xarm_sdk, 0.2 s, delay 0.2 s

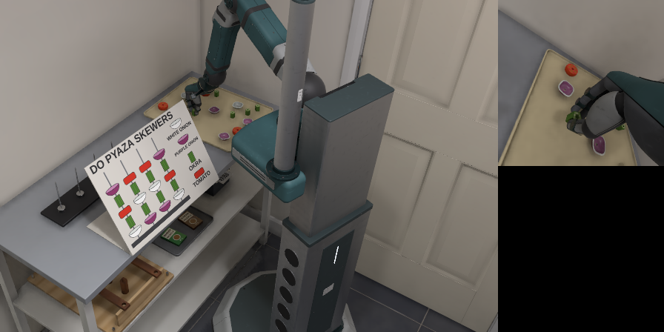R 611 -9 62, 0 0 -100, 100 -4 0, 10, tips 15 30 124, 21 56 126, 4 54 125. Base. Camera -851 987 1345, 56 -50 -66, -63 -78 5
arm.set_servo_cartesian([611.2, -8.8, 61.8, 179.9, 0.0, 87.6])
arm.set_gripper_position(89)
arm.move_thumb(14.5, 30.0, 124.4)
arm.move_index(21.4, 55.9, 125.9)
arm.move_middle(4.1, 54.3, 125.0)
base.move(0.0, 0.0, 0.0)

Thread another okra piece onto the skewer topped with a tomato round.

arm.set_servo_cartesian([616.9, 52.2, 113.2, 179.8, 0.1, 94.0])
arm.set_gripper_position(0)
arm.move_thumb(15.1, 36.6, 122.8)
arm.move_index(20.4, 50.3, 123.9)
arm.move_middle(4.1, 52.7, 124.0)
base.move(0.1, 0.0, 0.0)
